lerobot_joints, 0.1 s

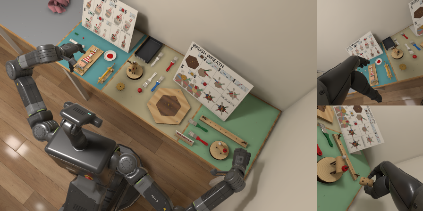R joints 110 119 -82 88 106 -55 -54, 311 -726 163, 32 -35 -88, 94 21 26, 12, tips 15 27 124, 16 63 125, 6 45 63, -10 43 56, -22 41 51. L joints 127 45 -59 107 -89 115 -120, 416 200 372, 0 0 -100, -100 0 0, 96, tips 15 12 123, 21 -106 124, 4 -106 125, -13 -107 122, -28 -104 102. Torso joints 180. Base. Camera -53 -426 1419, 35 14 -93, 37 -93 0
{"right_j1.pos": 110.5, "right_j2.pos": 118.8, "right_j3.pos": -81.8, "right_j4.pos": 87.5, "right_j5.pos": 106.4, "right_j6.pos": -54.8, "right_j7.pos": -54.3, "right_grip.pos": 12, "right_thumb_x.pos": 15.1, "right_thumb_y.pos": 27.2, "right_thumb_z.pos": 123.9, "right_index_x.pos": 16.0, "right_index_y.pos": 63.0, "right_index_z.pos": 125.0, "right_middle_x.pos": 6.3, "right_middle_y.pos": 44.6, "right_middle_z.pos": 63.0, "right_ring_x.pos": -10.4, "right_ring_y.pos": 43.1, "right_ring_z.pos": 55.8, "right_little_x.pos": -21.7, "right_little_y.pos": 41.3, "right_little_z.pos": 51.0, "left_j1.pos": 127.3, "left_j2.pos": 45.5, "left_j3.pos": -59.0, "left_j4.pos": 107.5, "left_j5.pos": -89.1, "left_j6.pos": 115.1, "left_j7.pos": -119.6, "left_grip.pos": 100, "left_thumb_x.pos": 15.0, "left_thumb_y.pos": 12.0, "left_thumb_z.pos": 123.1, "left_index_x.pos": 21.1, "left_index_y.pos": -105.7, "left_index_z.pos": 124.2, "left_middle_x.pos": 4.0, "left_middle_y.pos": -106.2, "left_middle_z.pos": 125.3, "left_ring_x.pos": -12.6, "left_ring_y.pos": -106.9, "left_ring_z.pos": 121.5, "left_little_x.pos": -28.2, "left_little_y.pos": -104.4, "left_little_z.pos": 102.2, "t1.pos": 179.6, "forward.pos": 0.0, "left.pos": 0.0, "turn_left.pos": 0.0}

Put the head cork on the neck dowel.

{"right_j1.pos": 107.1, "right_j2.pos": 116.7, "right_j3.pos": -79.0, "right_j4.pos": 84.7, "right_j5.pos": 107.2, "right_j6.pos": -57.7, "right_j7.pos": -38.5, "right_grip.pos": 0, "right_thumb_x.pos": 17.1, "right_thumb_y.pos": 38.2, "right_thumb_z.pos": 120.9, "right_index_x.pos": 17.3, "right_index_y.pos": 53.1, "right_index_z.pos": 122.1, "right_middle_x.pos": 6.3, "right_middle_y.pos": 44.8, "right_middle_z.pos": 63.1, "right_ring_x.pos": -10.7, "right_ring_y.pos": 43.5, "right_ring_z.pos": 55.5, "right_little_x.pos": -21.3, "right_little_y.pos": 41.3, "right_little_z.pos": 51.0, "left_j1.pos": 127.6, "left_j2.pos": 45.4, "left_j3.pos": -58.9, "left_j4.pos": 107.3, "left_j5.pos": -89.1, "left_j6.pos": 115.3, "left_j7.pos": -119.7, "left_grip.pos": 100, "left_thumb_x.pos": 15.0, "left_thumb_y.pos": 12.0, "left_thumb_z.pos": 123.1, "left_index_x.pos": 21.1, "left_index_y.pos": -105.6, "left_index_z.pos": 124.2, "left_middle_x.pos": 4.0, "left_middle_y.pos": -106.2, "left_middle_z.pos": 125.3, "left_ring_x.pos": -12.6, "left_ring_y.pos": -106.9, "left_ring_z.pos": 121.5, "left_little_x.pos": -28.2, "left_little_y.pos": -104.4, "left_little_z.pos": 102.2, "t1.pos": 178.4, "forward.pos": 0.0, "left.pos": 0.0, "turn_left.pos": 0.0}
